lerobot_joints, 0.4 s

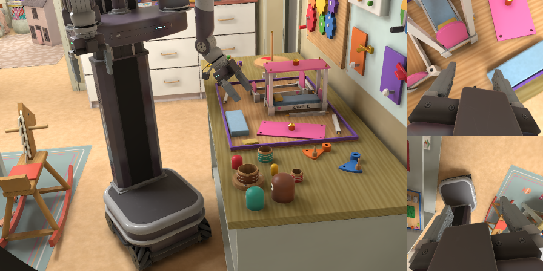R joints 15 13 21 127 0 18 -15, 323 -258 253, 0 0 -100, 0 -100 0, 94. L joints -4 31 68 84 36 -41 -12, 420 249 84, 50 35 -79, 38 -91 -16, 74. Torso joints 776. Base. Camera 1629 -624 667, -77 44 -45, 53 85 -7
{"right_j1.pos": 14.8, "right_j2.pos": 13.4, "right_j3.pos": 21.5, "right_j4.pos": 127.5, "right_j5.pos": 0.0, "right_j6.pos": 17.7, "right_j7.pos": -14.8, "right_grip.pos": 100, "left_j1.pos": -4.1, "left_j2.pos": 31.2, "left_j3.pos": 68.4, "left_j4.pos": 84.5, "left_j5.pos": 36.1, "left_j6.pos": -40.7, "left_j7.pos": -11.7, "left_grip.pos": 78, "t1.pos": 776.2, "forward.pos": 0.0, "left.pos": 0.0, "turn_left.pos": 0.0}

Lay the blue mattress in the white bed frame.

{"right_j1.pos": 14.8, "right_j2.pos": 13.4, "right_j3.pos": 21.4, "right_j4.pos": 127.5, "right_j5.pos": 0.1, "right_j6.pos": 17.7, "right_j7.pos": -14.9, "right_grip.pos": 100, "left_j1.pos": -2.3, "left_j2.pos": 35.6, "left_j3.pos": 56.0, "left_j4.pos": 81.9, "left_j5.pos": 27.9, "left_j6.pos": -18.3, "left_j7.pos": -31.9, "left_grip.pos": 78, "t1.pos": 776.2, "forward.pos": 0.3, "left.pos": -0.1, "turn_left.pos": 0.0}
